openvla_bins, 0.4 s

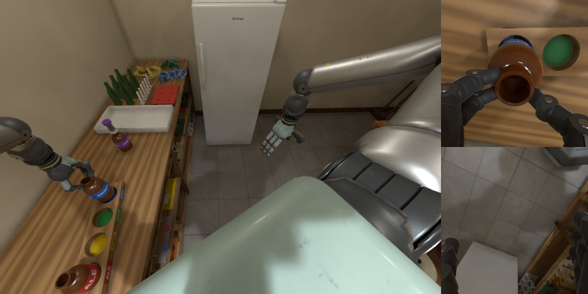R 268 -14 714, 1 61 79, -85 42 -31, 126, tips 0 -75 145, 23 74 147, 0 74 147, -23 74 147. L -579 144 640, 0 61 79, 13 79 -60, 29, tips 0 23 144, 23 -23 146, 0 -23 146, -23 -78 145. Base. Camera 1654, 0 -61 -79

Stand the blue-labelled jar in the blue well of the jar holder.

128 128 128 128 128 128 255 128 128 128 128 128 128 128 128 128 128 128 128 128 140 141 131 131 126 29 128 128 128 128 128 128 128 128 128 128 128 128 128 128 128
